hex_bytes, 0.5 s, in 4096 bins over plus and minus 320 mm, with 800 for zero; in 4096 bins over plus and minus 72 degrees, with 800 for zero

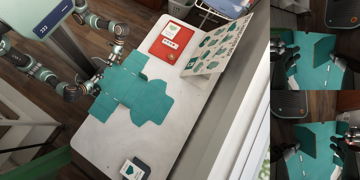R -274 801 281, 34 79 52, 43 -62 66, 82, tips 0 -51 146, 12 49 147, -12 49 147. L -181 801 424, -33 79 -51, 43 61 66, 81, tips 0 50 145, 12 -48 146, -12 -48 146. Base. Camera 853, -4 96 28, 100 4 0

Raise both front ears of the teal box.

8008008008008008005C08008017FD80080080080080080080080080080080080000080093E79A8006BE79E8006BE79E800800800
